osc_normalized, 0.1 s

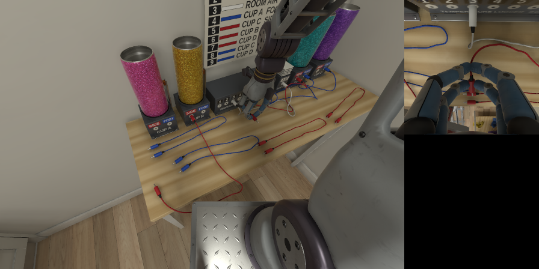R 700 10 76, 1 0 -100, 47 -88 0, 0, tips 18 -7 144, 18 5 143, -18 11 145, -18 -11 145. Base. Head 0 55. Camera 304 190 493, 58 0 -82, 0 -100 0

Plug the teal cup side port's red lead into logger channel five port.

[0.014, -0.003, 0.017, -0.002, 0.000, 0.307, 1.00, 0.000, 0.000, 0.000, 0.000, 0.000, 0.000, 0.000, 0.000, 0.000, 0.000, 0.000, 0.000, 0.000, 0.000, 0.000, 0.000, 0.000]
